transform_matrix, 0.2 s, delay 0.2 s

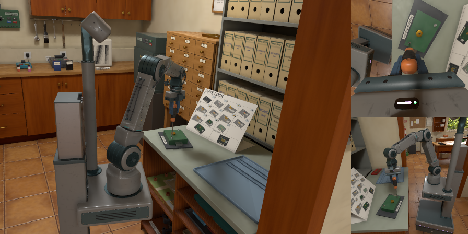R 369 387 207, -1 1 -100, 88 47 0, 32. Base. Camera -33 -1118 750, 25 91 -35, 97 -24 7
matrix: -0.473 0.881 -0.008 0.369 0.881 0.473 0.014 0.387 0.016 0.000 -1.000 0.207; gripper: 0.032
base: 0.000 0.000 0.000

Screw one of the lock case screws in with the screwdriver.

matrix: 0.442 0.897 0.002 0.368 0.897 -0.442 0.004 0.386 0.004 0.000 -1.000 0.204; gripper: 0.022
